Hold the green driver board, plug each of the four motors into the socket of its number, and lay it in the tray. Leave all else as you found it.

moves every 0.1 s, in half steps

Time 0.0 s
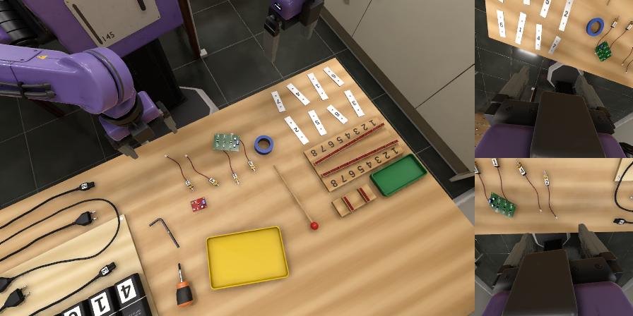C571 R445625303500600500419500442094e362556310 L523606351500600500419500441094e511552434

R500500500500500500466
R502502501500504500500
R506506502500512500500
R515512506499530502500
R524518509499548502500
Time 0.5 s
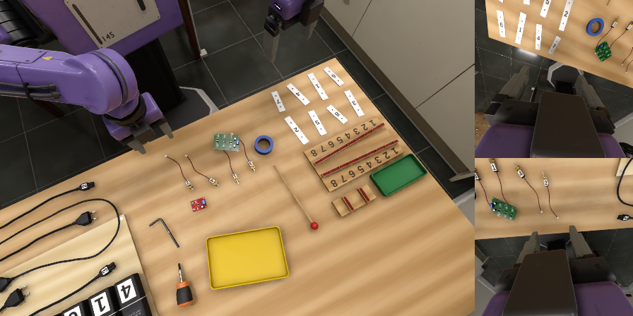C571 R446626303500600500413500450060e363556310 L523606351500600500419500441094e511552434

R534524513499564504500
R539530515499574504500
R541534515499580504500
R543534516499582504500
R541534517499582502500
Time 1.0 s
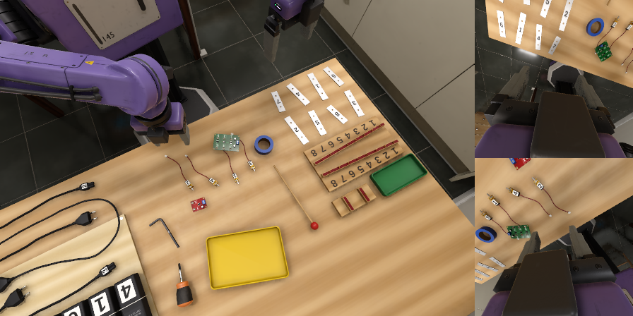C571 R455633306496600500400496504060e374557311 L523606351500600500419500441094e511552434

R542532518499582502500e553508511
R542532518499582502500e553508513
R543532516499582504500
R543534516499582504500
R543534516499582504500
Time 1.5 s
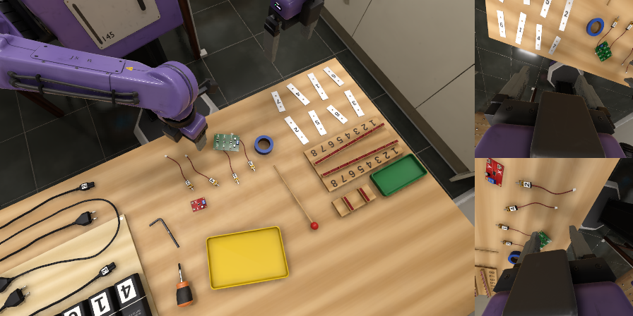C571 R464640310494600503420494560060e386560314 L523606351500600500419500441094e511552434

R543534516497582503500
R542532518499582504500
R542532518499582504500
R542532518499582502500e545520517
R541532517497580501500
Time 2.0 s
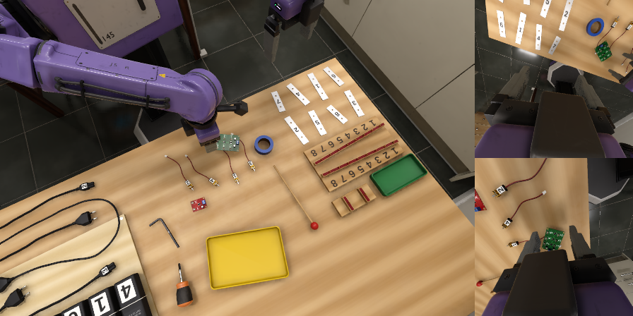C571 R473647314493600506469493595060e396565316 L523606351500600500419500441094e511552434

R539530515497576501500
R532526512499562502500
R524518509499546502500
R515510506499528502500
hold
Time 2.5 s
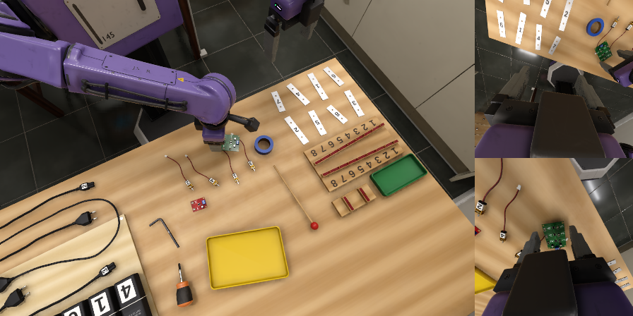C571 R479651316494600507507493600060e403568319 L523606351500600500419500441094e511552434

hold
R500500500
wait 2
R500506500
R499516502
R499528502499500497500
R500538500
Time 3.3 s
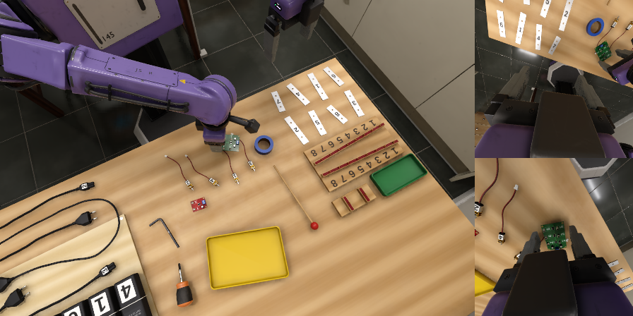C571 R479653316494600507508494599060e404570319 L523606351500600500419500441094e511552434

R500536500
R500530500
R500518500
hold
hold
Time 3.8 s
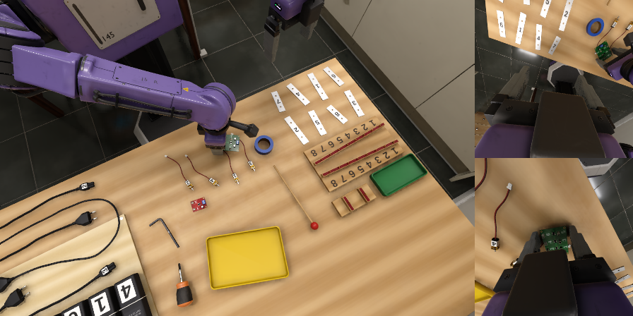C571 R479659316495600507508494599060e404572318 L523606351500600500419500441094e511552434

hold
R500500500500500500460
R500500500500500500460
R500500500500500500460
R500500500500500500490
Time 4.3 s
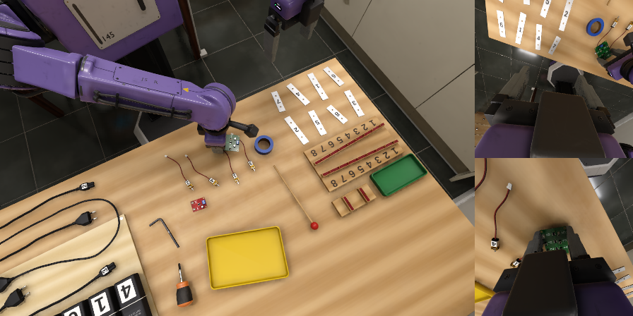C571 R479659316495600507508494599049e404572318 L523606351500600500419500441094e511552434

R500500500500500500490
R500500500500500500490
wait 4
R500486500
R500470500501500498500
R502448505506494489500
R507434511511488476500e454468481
R513434516519480460500e431476461 L494502498494498504500
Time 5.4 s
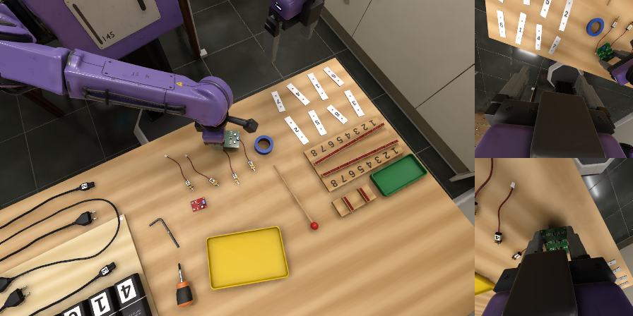C571 R480652317500600509505491599049e401569317 L523606351500600500419500441094e511552434

R516444519525474450500 L487504495489498511500
R518456522527472444500 L476512491477494521500
R519464524528470442500 L467518485467492530500
R518466526529470440500 L459524483457488540500
R516466525529470440500 L455522483452488544500
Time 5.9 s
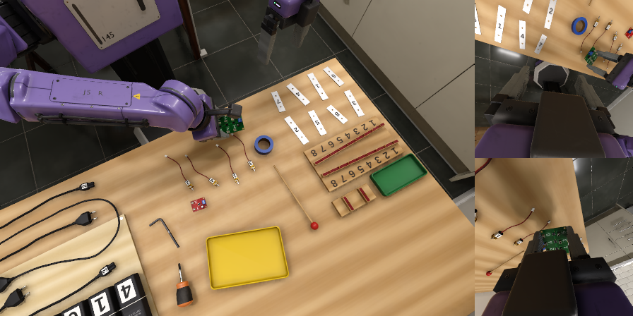C571 R483642321534589530478476595049e384572305 L518609349485597483423477440094e516557442

R514466525529470440500 L451522482450488548500e545588579
R513466522529470440500 L450520479448488549500
R512468524529470440500 L452518480448486549500
R512468524531470441500 L454518481448486549500
R510466525531470441500 L455516483448486549500
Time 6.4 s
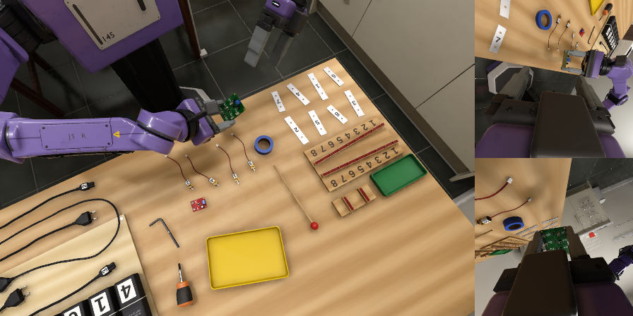C571 R486635327557560556447475581049e372591295 L508614345458574447445433451094e524577458

R509464522531470439500 L455514483448488549500
R507464522529470438500 L456514486448488549500
R505464521529470438500e506598507 L456512486448488549500
R503466520528472442500e518592513 L458512486449488549500
R501468520526474448500e525590520 L461512485450486548500
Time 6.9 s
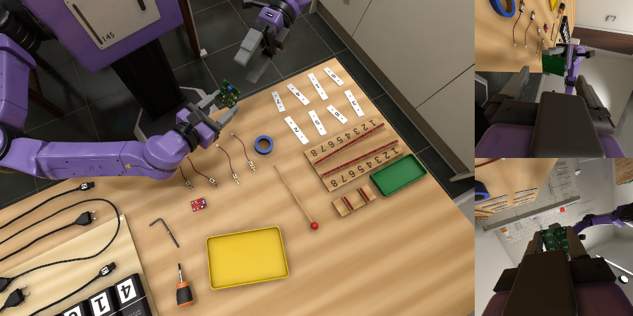C571 R488627331560520577423489563049e371612295 L498616341444530423478405479094e525595468

R501476515522478459500 L462510477457488541500
R500484511515484471500 L463510467467488532500
R500492506508492484500 L465508457480492518500
L467506456
L475502465
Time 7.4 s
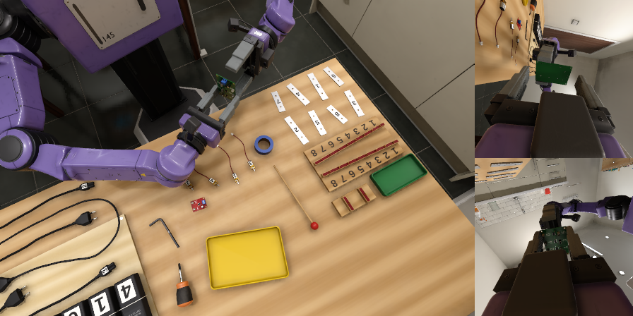C571 R488624333554501584416500554049e375622298 L490618335446501416500400500094e528598462

L482500474
hold
hold
hold
hold
L500500500499500502460
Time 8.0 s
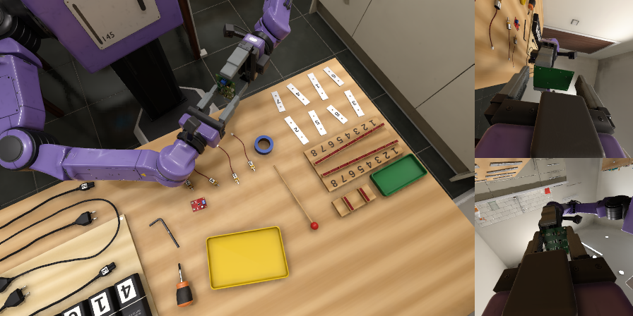C571 R488624333554500584416500554049e375622298 L488618331447500415500400500094e529597458

L500500500499500502460
L500500500500500500460
L500498500500500500490
L498498499500500500490
L500498500500500500490
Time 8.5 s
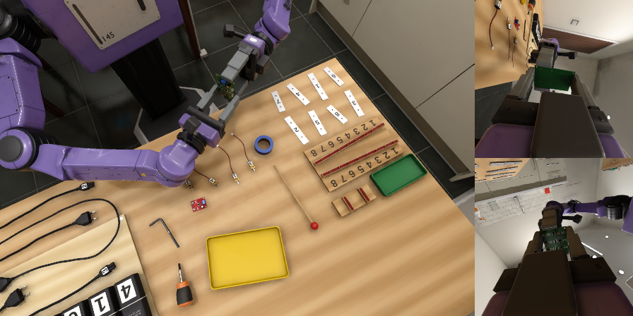C571 R488624333554500584416500554049e375622298 L488618331447500415500400500074e529598458

hold
R500500500500500500500
hold
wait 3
R500502500500500500513
hold
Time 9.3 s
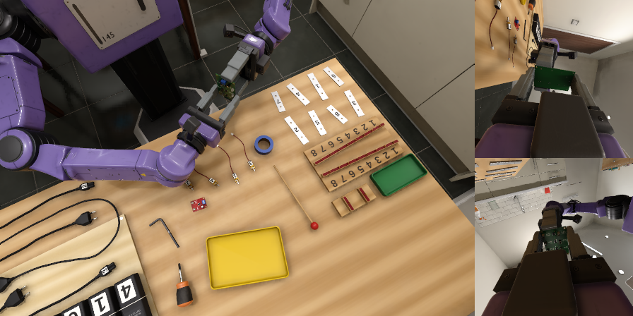C571 R488624333554500584416500554062e375622298 L488618331447500416500400500074e529597458

hold
hold
R496498494
R487498482
R480504469492494499500
R475514459478486496500 L498500499
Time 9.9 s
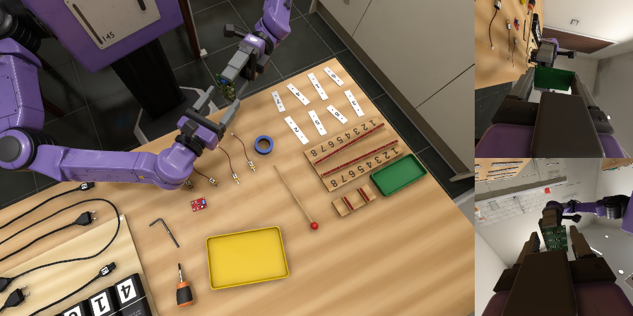C571 R486624331553501585415501553062e374622297 L488618331447500415500400500074e529597458

R478526462462478492500 L501500503502500505500
R488534474448470491500 L505500508509500516500
R496540488440466490500 L513500522521500536500
R503540497436464489500 L519500535538500559500
R506540500434464488500 L527498547550500578500
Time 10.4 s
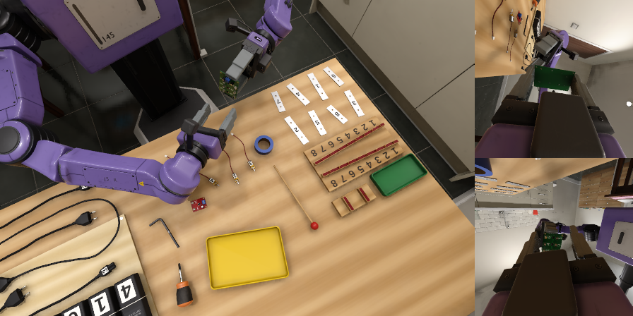C571 R484631326536529589407522531062e382613298 L490618334447500415517402489074e528598462

R507540498434464488500 L532498552559500593500
R508540496434464488500 L533498555561502600500
R508540495436464489500 L535500556564502603500
R508540495436464489500 L535500556563502600500
R511538493436464489500 L533500553562500598500
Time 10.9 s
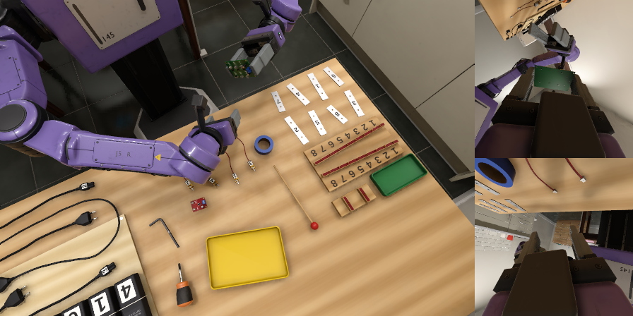C571 R485640325519566573407536491062e393601301 L497618346446500416573450454074e522604475

R512538492434466488500 L528500545554500584500
R512536490434466488500 L522500534541500562500
R511536489434466488500 L514502520526500540500
R513534488436464489500
R513532488436464489500 L501500503
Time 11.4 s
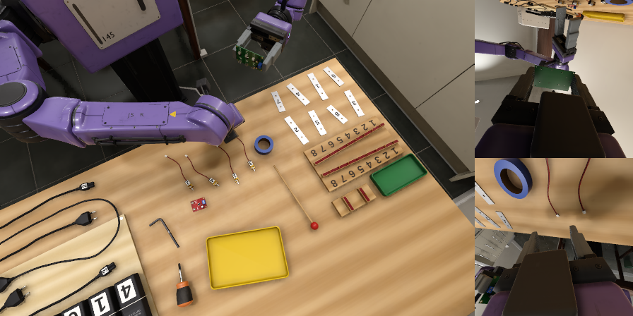C571 R488648323511592538417529452062e398592305 L501618352447500415585499447074e517611481

R515532489436464489500
R515530489436466489500
R515526489440466488500
R512520490448472489500
R511514493462478492500
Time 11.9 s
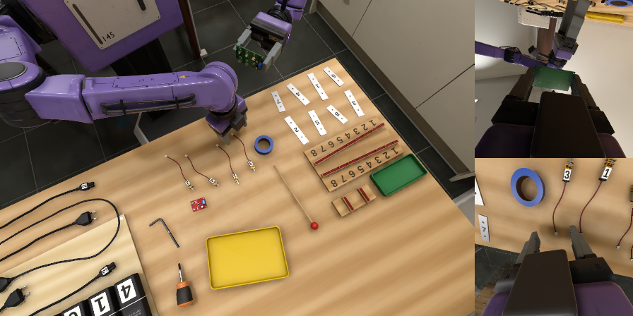C571 R491654320514599497435507424062e401585309 L501618352447500415585500447074e517611481

R506508496476488495500
R503504497488494498500
hold
hold
hold
